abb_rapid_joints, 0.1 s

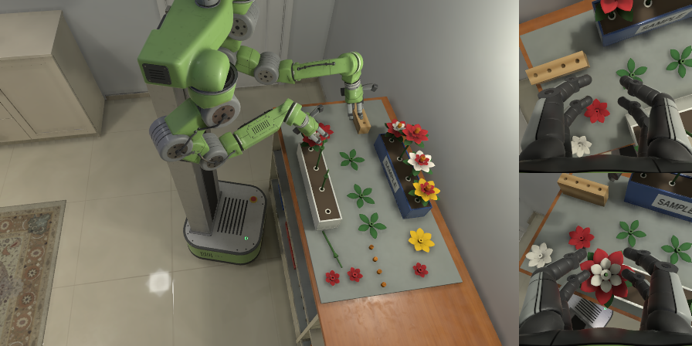R joints -38 -62 88 77 22 -76 110, 411 63 201, 48 39 -78, 63 -77 0, 52, tips 18 -34 147, 18 34 147, -18 33 146, -18 -33 146. L joints -2 -23 84 49 36 -111 125, 566 184 215, 34 -1 -94, -4 -100 0, 40, tips 18 28 147, 18 -28 147, -18 -28 147, -18 28 147. Torso joints 833. Base. Camera 301 -872 1314, -7 53 -85, 99 16 2
T_ROB_R: MoveAbsJ [-37.8,-61.6,88.0,76.7,22.3,-76.4,109.8], vmax, fine, tool0;
T_ROB_R: g_MoveTo 51.8;
T_ROB_R: Set_thumb [18.4,-34.1,146.5];
T_ROB_R: Set_index [18.4,33.7,146.8];
T_ROB_R: Set_middle [-18.4,33.3,146.4];
T_ROB_R: Set_ring [-18.4,-33.3,146.4];
T_ROB_L: MoveAbsJ [-1.7,-22.5,84.4,49.1,35.8,-110.6,125.3], vmax, fine, tool0;
T_ROB_L: g_MoveTo 39.5;
T_ROB_L: Set_thumb [18.3,27.7,146.7];
T_ROB_L: Set_index [18.4,-27.8,147.1];
T_ROB_L: Set_middle [-18.4,-28.0,146.8];
T_ROB_L: Set_ring [-18.4,28.1,146.5];
Set_torso [833.1];
Set_base [0.0,0.0,0.0];

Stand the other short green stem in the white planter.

T_ROB_R: MoveAbsJ [-37.8,-62.7,91.7,77.7,23.6,-81.1,113.0], vmax, fine, tool0;
T_ROB_R: g_MoveTo 55.6;
T_ROB_R: Set_thumb [18.4,-35.8,146.9];
T_ROB_R: Set_index [18.4,36.2,146.9];
T_ROB_R: Set_middle [-18.4,35.6,146.4];
T_ROB_R: Set_ring [-18.4,-36.2,146.4];
T_ROB_L: g_MoveTo 39.3;
T_ROB_L: Set_thumb [18.3,27.8,146.7];
T_ROB_L: Set_index [18.4,-27.9,147.1];
T_ROB_L: Set_middle [-18.4,-27.6,146.8];
T_ROB_L: Set_ring [-18.4,28.2,146.4];
Set_base [0.1,-0.1,0.0];
